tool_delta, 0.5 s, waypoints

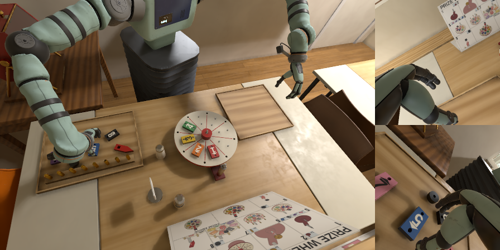R -325 652 322, 0 100 0, -11 0 99, 65, tips 13 0 104, 18 78 105, 4 78 105. L 435 513 530, -26 96 -13, -41 1 91, 58, tips 13 -4 105, 18 -75 105, 4 -75 105. Base. Camera 706, 5 83 55, 100 -7 0

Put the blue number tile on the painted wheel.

R518498505500500505499t500501500i500500500m500500500 L500500500500500500501t500500500i500500500m500500500 B500500500
